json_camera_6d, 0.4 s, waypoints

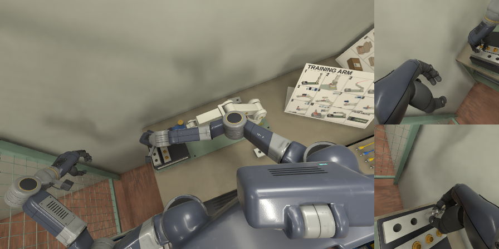R -194 115 982, 8 41 91, -90 -36 24, 3, tips 15 33 124, 16 58 126, 7 45 63, -10 43 56, -22 42 51. L -419 170 756, 12 39 91, -9 92 -39, 34, tips 15 -22 124, 24 -71 125, 6 -71 125, -10 -40 66, -21 -39 60. Base. Camera 1065, -13 -39 -91
{"right": {"position": [-0.194, 0.115, 0.982], "rotation": [-0.423, 0.842, -0.335, -0.902, -0.357, 0.242], "gripper": 0.003, "thumb": [0.015, 0.033, 0.124], "index": [0.016, 0.058, 0.126], "middle": [0.007, 0.045, 0.063], "ring": [-0.010, 0.043, 0.056], "little": [-0.022, 0.042, 0.051]}, "left": {"position": [-0.419, 0.170, 0.756], "rotation": [0.988, 0.038, -0.152, -0.095, 0.918, -0.385], "gripper": 0.034, "thumb": [0.015, -0.022, 0.124], "index": [0.024, -0.071, 0.125], "middle": [0.006, -0.071, 0.125], "ring": [-0.010, -0.040, 0.066], "little": [-0.021, -0.039, 0.060]}, "base": [0.000, 0.000, 0.000]}

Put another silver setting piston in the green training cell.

{"right": {"position": [-0.193, 0.119, 0.991], "rotation": [-0.423, 0.842, -0.335, -0.902, -0.357, 0.242], "gripper": 0.001, "thumb": [0.016, 0.044, 0.121], "index": [0.018, 0.046, 0.121], "middle": [0.007, 0.045, 0.063], "ring": [-0.010, 0.044, 0.055], "little": [-0.022, 0.042, 0.051]}, "left": {"position": [-0.419, 0.170, 0.756], "rotation": [0.988, 0.038, -0.152, -0.095, 0.918, -0.385], "gripper": 0.034, "thumb": [0.015, -0.022, 0.124], "index": [0.024, -0.071, 0.125], "middle": [0.006, -0.071, 0.125], "ring": [-0.010, -0.040, 0.066], "little": [-0.021, -0.039, 0.060]}, "base": [0.000, 0.000, 0.000]}
